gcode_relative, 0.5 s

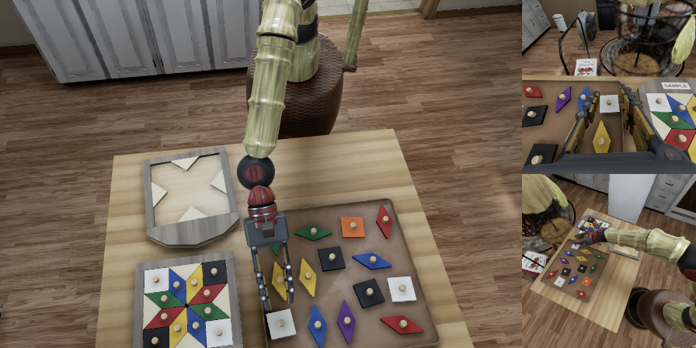R 894 12 118, 76 25 -60, 31 -95 -1, 40. Base. Camera 1160 16 1025, -54 -7 -84, -11 99 -1

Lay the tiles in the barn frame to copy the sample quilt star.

G91 G1 X25.6 Y11.6 Z-42.7 A-2.4 B6.1 C-2.9 S39.5
